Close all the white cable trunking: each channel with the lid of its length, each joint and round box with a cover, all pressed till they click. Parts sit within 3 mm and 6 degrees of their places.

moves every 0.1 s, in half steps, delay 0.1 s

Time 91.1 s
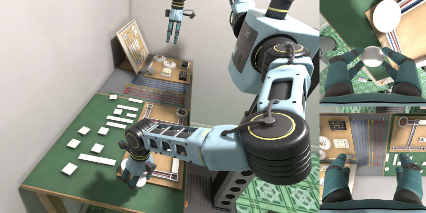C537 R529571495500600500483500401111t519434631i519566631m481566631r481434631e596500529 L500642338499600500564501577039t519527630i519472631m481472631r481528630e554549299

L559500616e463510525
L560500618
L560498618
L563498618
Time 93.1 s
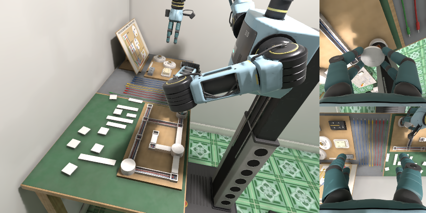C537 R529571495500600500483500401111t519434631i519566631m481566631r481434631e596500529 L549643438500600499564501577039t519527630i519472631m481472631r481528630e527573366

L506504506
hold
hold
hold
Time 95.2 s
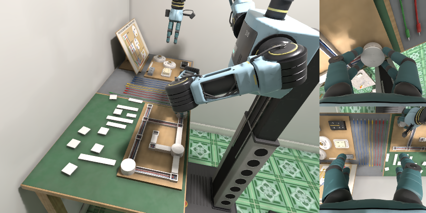C537 R529571495500600500483500401111t519434631i519566631m481566631r481434631e596500529 L550650440500600500564500577042t519529630i519471631m481471631r481529630e530576369

L501484497t500504500i500496500m500496500r500504500
L503468496t500495501i500500501m500500501r500500501
L503468496t500489501i500500501m500500501r500501501
hold
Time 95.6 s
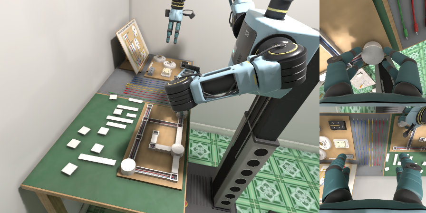C537 R529571495500600500483500401111t519434631i519566631m481566631r481434631e596500529 L550646440500600500564500577044t519529631i519468631m481468631r481531631e529575369

Lt499500500i500504500m500504500r500495500
Lt500497499i500513498m500513498r500486498
Lt500496500i500511500m500511500r500490500
Lt500497499i500503499m500503499r500498499
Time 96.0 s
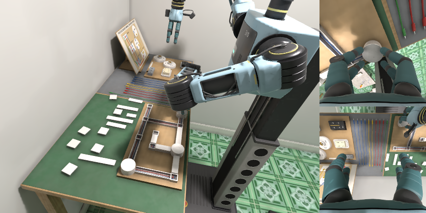C537 R529571495500600500483500401111t519434631i519566631m481566631r481434631e596500529 L550645440500600500564500577031t519522631i519475631m481475631r481524631e528574369

L501502497t500493498i500507498m500507498r500493498
Lt500500501i500501500m500501500r500499500
L501504497t500497500i500508499m500508499r500492499
Lt500501501i500502501m500501501r500499501
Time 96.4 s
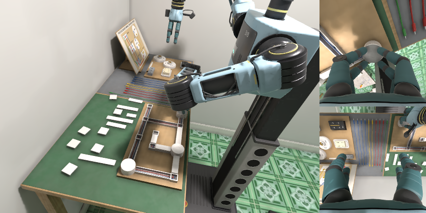C537 R529571495500600500483500401111t519434631i519566631m481566631r481434631e596500529 L550645440500600500564500577021t519517630i519480630m481480630r481520630e529574369

L502504499t500498500i500503500m500503500r500497500
L502504499t500501501i500498501m500498501r500502501
L502510499i500499501m500499501r500501501
L503514496r500501501
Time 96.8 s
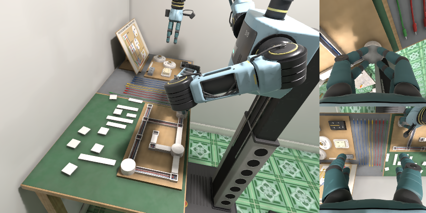C537 R529571495500600500483500401111t519434631i519566631m481566631r481434631e596500529 L550646440500600500564500577018t519517631i519483630m481483630r481518630e529574369

L503520496
L501528497t500502500
L501528497
Lt500503501
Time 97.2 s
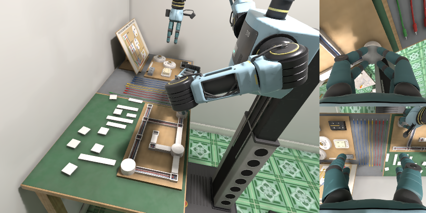C537 R530571495500600500483500401111t519434631i519566631m481566631r481434631e596500529 L550647440500600500564500577018t519516630i519482631m481482630r481518630e529575369

hold
hold
L484502500500494500500t500512501i500492501m500492501r500509501
L463478504500488500500t500514501i500490501m500490501r500511501
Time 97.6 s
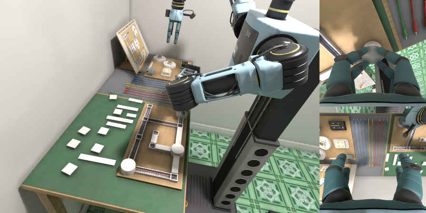C537 R530571495500600500483500401111t519434631i519566631m481566631r481434631e596500529 L550647440500600500564500577018t519517630i519482630m481482630r481518630e529575369

L429470512500478500500t500514501i500488501m500489501r500511501
L409468518500474500500t500504500i500496500m500496500r500504500
L394480519500470500500t500497500i500501500m500501500r500499500
L384490521501470502500t500495500m500502500
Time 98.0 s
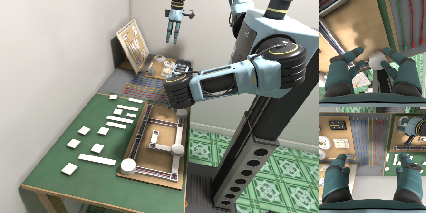C537 R529571495500600500483500401111t519434631i519566631m481566631r481434631e596500529 L537643443500600499554500584041t519530631i519473631m481473631r481527631e527572369

L376494523501468502500
L376498523501468502500
L388498520501468502500
L406498515502470504500
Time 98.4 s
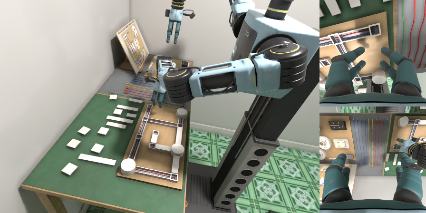C537 R529571495500600500483500401111t519434631i519566631m481566631r481434631e596500529 L516642447501600499537501593034t519525631i519475631m481475631r481526631e527570373

L432498510502474504500
L455498506502480504500
L479498503
hold
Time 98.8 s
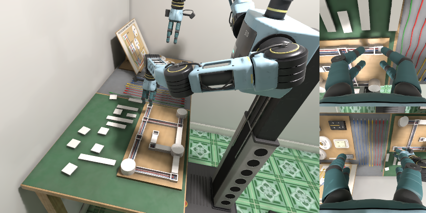C537 R529571495500600500483500401111t519434631i519566631m481566631r481434631e596500529 L504642449500600500522500597034t519525631i519475631m481475631r481525631e528568378

hold
L501500497
hold
B501499500
B508494500
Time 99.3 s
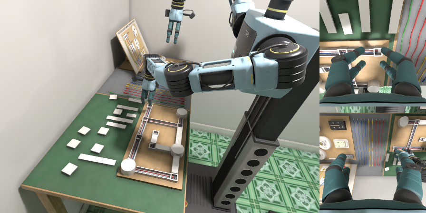C537 R529571495500600500483500401111t519434631i519566631m481566631r481434631e596500529 L503642449500600500522500598034t519525631i519475631m481475631r481525631e528568379

B519485500
B531477500
B537472500
L495504507499500498500 B537472500
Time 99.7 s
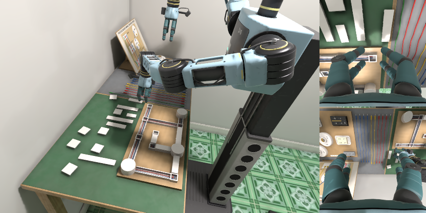C537 R522570503500600500483500401111t519434631i519566631m481566631r481434631e590500535 L496642457499600500522500598034t519525631i519475631m481475631r481525631e522568385

B530477500
B518486500
hold
hold
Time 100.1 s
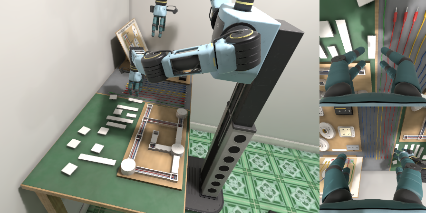C537 R511572515500600499483499401111t519434631i519566631m481566631r481434631e580500547 L485643469500600499522501598034t519525631i519475631m481475631r481525631e511568396

hold
hold
hold
hold
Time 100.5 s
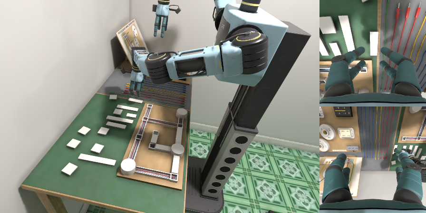C537 R513571513500600500483500401111t519434631i519566631m481566631r481434631e579500547 L487642467500600500522500598034t519525631i519475631m481475631r481525631e511568397

hold
hold
hold
hold
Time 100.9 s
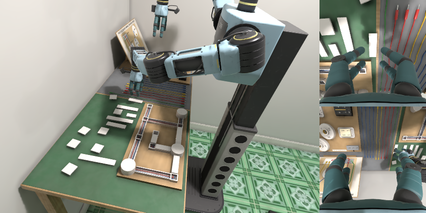C537 R512571513500600500483500401111t519434631i519566631m481566631r481434631e579500547 L486642467500600500522500598034t519525631i519475631m481475631r481525631e511568397

hold
hold
L496516502
L494528501
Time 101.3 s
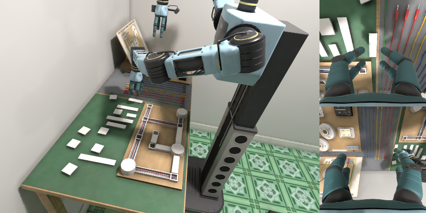C537 R512571514500600500483500401111t519434631i519566631m481566631r481434631e579500547 L486642467500600500522500598034t519525631i519475631m481475631r481525631e511568397

L496528500
hold
hold
hold
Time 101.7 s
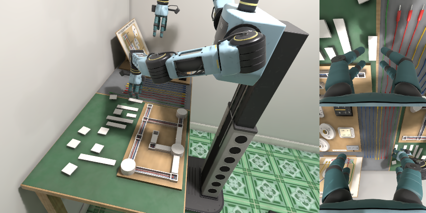C537 R512571513500600500483500401111t519434631i519566631m481566631r481434631e579500547 L485646468500600500521500598034t519525631i519475631m481475631r481525631e513570399

hold
L503522496
L503544496500498500500
L503552496
L501546497
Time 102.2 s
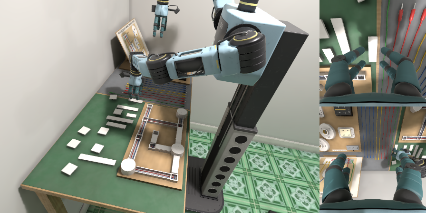C537 R512571513500600500483500401111t519434631i519566631m481566631r481434631e579500547 L485650468500600500521500598034t519525631i519475631m481475631r481525631e514571401

L502534499
L504524498
R503498496 L504512498
hold
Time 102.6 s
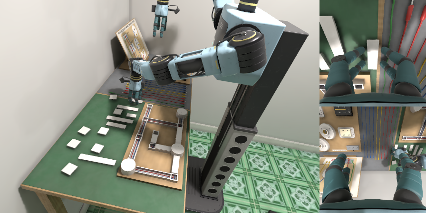C537 R512571513500600500483500401111t519434631i519566631m481566631r481434631e579500547 L485657468500600500521500598034t519525631i519475631m481475631r481525631e517574404

hold
Lt500495500i500505500m500505500r500495500
hold
Lt500495500i500505500m500505500r500495500
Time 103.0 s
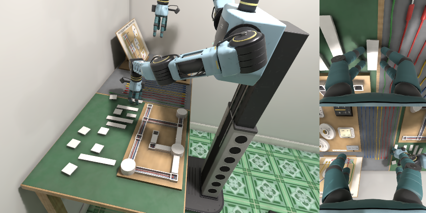C537 R512571513500600500483500401111t519434631i519566631m481566631r481434631e579500547 L485657468500600500521500598033t519524631i519475631m481475631r481525631e517574404

Lt500495500i500505500m500505500r500495500
Lt500495500i500505500m500505500r500495500
Li500505500m500505500r500495500
Lt500491497i500515495m500514495r500486495
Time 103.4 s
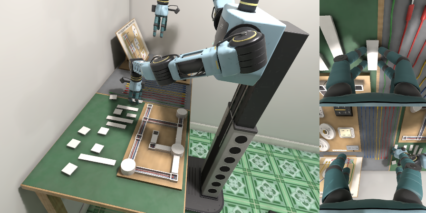C537 R512571513500600500483500401111t519434631i519566631m481566631r481434631e579500547 L485657468500600500521500598023t519519631i519480631m481480631r481519631e517574404

Lt500483492i500527487m500527487r500474487
L503500496t500481491i500531484m500530484r500471485
L504488498t500484492i500527486m500527486r500475487
L504470498t500485493i500526487m500526487r500475488
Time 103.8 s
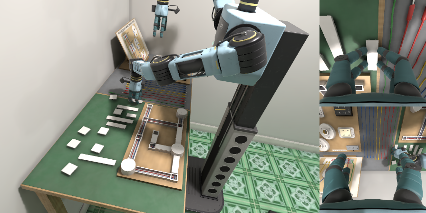C537 R512571513500600500483500401111t519434631i519566631m481566631r481434631e579500547 L485657468500600500521500598019t519516630i519482631m481482631r481517631e517574404

L503444496502494499500t500484493i500527487
L503428494502486499500t500482492i500529485m500529485r500472485
L507428487500474500500t500480491i500531483m500531483r500470483
L511440483500464500500
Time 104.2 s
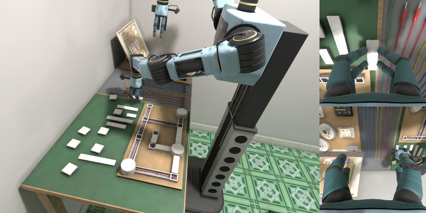C537 R512571513500600500483500401111t519434631i519566631m481566631r481434631e579500547 L485650468500600500518500598019t519517630i519482631m481482631r481517631e513571400

L514462476499458498500
L517482472499456498500
L519494469499456498500
L521500468500456500500
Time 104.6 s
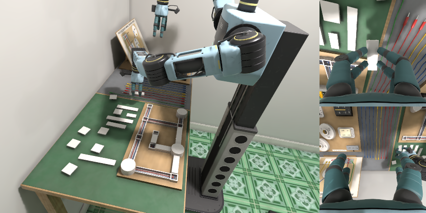C537 R512571513500600500483500401111t519434631i519566631m481566631r481434631e579500547 L488642464500600500494500600018t519517630i519482631m481482631r481517630e510569393

L521500468500456500500
L523500467499456498500
L523500467499456498500
L522500465499458498500
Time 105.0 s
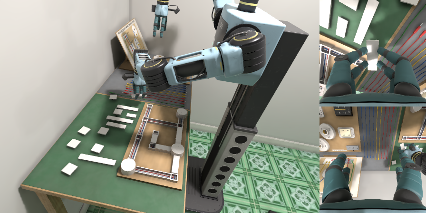C537 R512571513500600500483500401111t519434631i519566631m481566631r481434631e579500547 L491642459500600501468499595018t519517630i519482631m481482631r481517630e509570386

L521498468500458500500
L521498468500456500500
L521500468500456500500
L522500465499456498500
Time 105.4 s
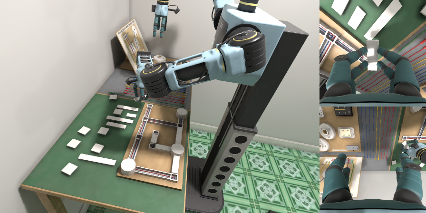C537 R512571513500600500483500401111t519434631i519566631m481566631r481434631e579500547 L495642454500600501444499583018t519517630i519482631m481482631r481517630e509572380

L522500465499458498500
L522500465499458498500
L521500468500456500500
L521498468500456500500
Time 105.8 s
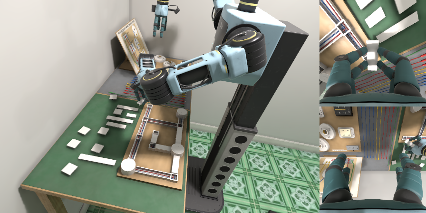C537 R512571513500600500483500401111t519434631i519566631m481566631r481434631e579500547 L498642448500600500424500565018t519517630i519482631m481482631r481517630e510574373

L521498468500456500500
L520500466499456498500
L520504471499458498500
L516508475499458498500
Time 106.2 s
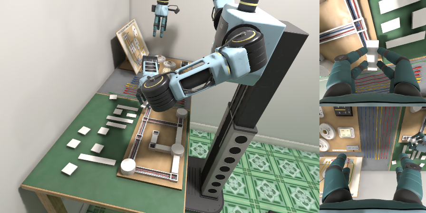C537 R512571513500600500483500401111t519434631i519566631m481566631r481434631e579500547 L502642443500600501409499542018t519517630i519482631m481482631r481517630e512575367

L513516482500464500500
L508518486500472500500
L507514492500484500500
hold
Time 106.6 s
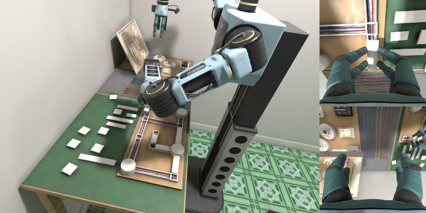C537 R512571513500600500483500401111t519434631i519566631m481566631r481434631e579500547 L504644439500600500402500520018t519517630i519482631m481482631r481517630e514578364

L502502499
hold
hold
L501510497500502500500
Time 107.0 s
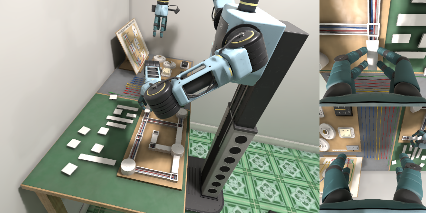C537 R512571513500600500483500401111t519434631i519566631m481566631r481434631e579500547 L504645439500600500402500517018t519517630i519482631m481482631r481517630e514578364

L499518498t500481492m500532482r500470483
L499526498500502500500
L502524499
L502522499
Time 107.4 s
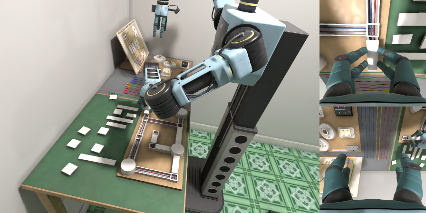C537 R512571513500600500483500401111t519434631i519566631m481566631r481434631e579500547 L504648439500600500402500518018t519517630i519482631m481482631r481517630e515579364

L502518499
L502516499
L501514497
L501510497
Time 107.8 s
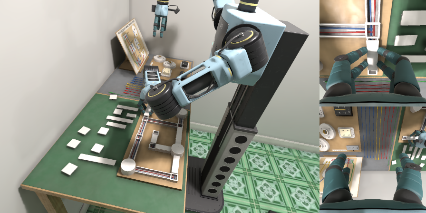C537 R512571513500600500483500401111t519434631i519566631m481566631r481434631e579500547 L504652439500600500402500519018t519517630i519482631m481482631r481517630e515580365

hold
hold
hold
L502512499i500532483m500532482r500469483
L502518499
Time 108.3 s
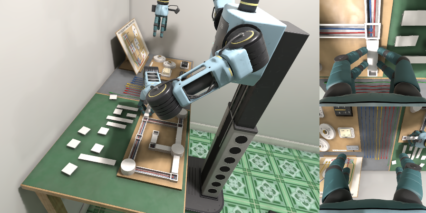C537 R512571513500600500483500401111t519434631i519566631m481566631r481434631e579500547 L504652439500600500402500519018t519517630i519482630m481482631r481517630e516580365

L502522499
L502524499t500479490
L502524499
L502520499i500532482m500532482r500468482
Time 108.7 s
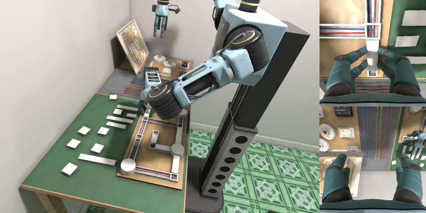C537 R513571513500600500483500401111t519434631i519566631m481566631r481434631e579500547 L504653439500600500402500519018t519517630i519482630m481483630r481517630e516581365

L502506499t500478490i500534481m500534481r500467481
L502492499t500477489i500535480m500535480r500466480
L502490499i500535479m500535479r500465479
L502490499
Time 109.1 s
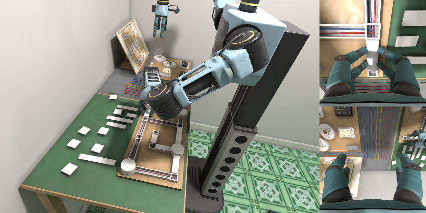C537 R512571513500600500483500401111t519434631i519566631m481566631r481434631e579500547 L504653439500600500402500519018t519517630i519482630m481482630r481517630e516581365

hold
hold
hold
L502494499t500483492i500528486m500528486r500473486
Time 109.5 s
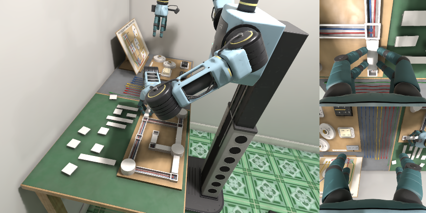C537 R512571513500600500483500401111t519434631i519566631m481566631r481434631e580500547 L504652439500600500402500519018t519517630i519482630m481482630r481517630e516581365

L502496499t500494498i500510497m500510497r500490497
Lt500501500i500499500m500499500r500501500
L502492499
L500478500t500502500i500498500m500498500r500502500
L497460499t500504500i500496500m500496500r500504500
L483452498t500512501i500488500m500488500r500513500
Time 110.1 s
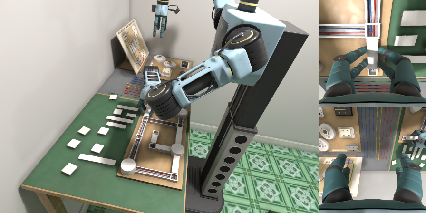C537 R512571513500600500483500401111t519434631i519566631m481566631r481434631e579500547 L504651439500600500402500519023t519519630i519480631m481480631r481519631e515580365

L467454498t500512501
L443466497500498500500r500509500
L422478499t500504500m500496500
L409490497500496500500r500502500
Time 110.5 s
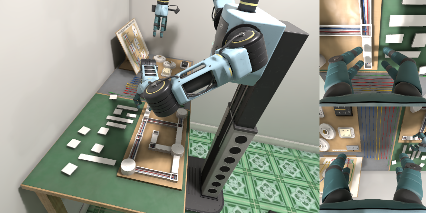C537 R512571513500600500483500401111t519434631i519566631m481566631r481434631e579500547 L499643439500600500402500518045t519531631i519469631m481469631r481530631e513577365

L402494499
L399498499
L399500499501498502500
L411504496
